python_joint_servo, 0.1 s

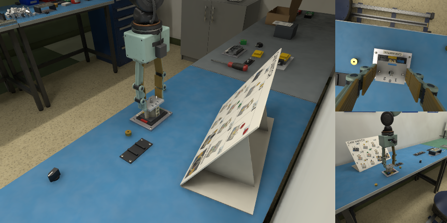R joints -32 37 96 0 47 -119, 715 424 87, 0 0 -100, 50 87 0, 77. Torso joints 46. Base. Camera 865 -277 553, -10 80 -59, 99 12 -1
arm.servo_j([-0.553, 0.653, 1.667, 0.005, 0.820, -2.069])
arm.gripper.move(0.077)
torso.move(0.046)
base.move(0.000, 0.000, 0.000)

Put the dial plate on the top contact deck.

arm.gripper.move(0.088)
